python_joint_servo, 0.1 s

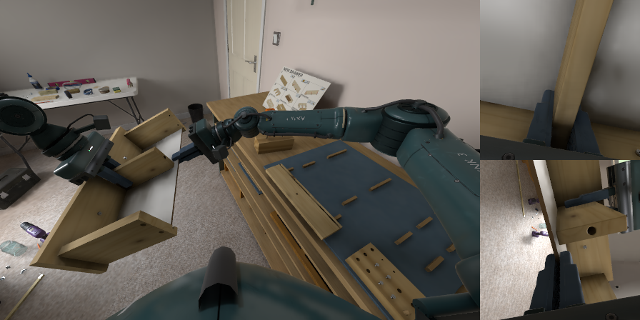R joints 91 22 -99 91 -37 30 -152, 457 129 260, -7 90 -42, -7 42 91, 3. L joints 101 73 -98 112 112 -72 -49, 418 258 230, 7 -43 -90, -99 -10 -3, 14. Torso joints 466. Base. Head -5 42. Camera 113 -7 551, 74 -7 -67, -9 -100 0
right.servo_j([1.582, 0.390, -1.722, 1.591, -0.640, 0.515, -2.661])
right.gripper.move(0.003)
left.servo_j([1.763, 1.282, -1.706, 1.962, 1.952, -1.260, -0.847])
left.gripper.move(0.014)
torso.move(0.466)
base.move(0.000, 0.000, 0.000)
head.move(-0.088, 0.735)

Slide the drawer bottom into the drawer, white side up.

right.servo_j([1.574, 0.374, -1.723, 1.583, -0.644, 0.500, -2.658])
right.gripper.move(0.000)
left.servo_j([1.766, 1.286, -1.703, 1.965, 1.955, -1.263, -0.849])
left.gripper.move(0.000)
head.move(-0.090, 0.735)
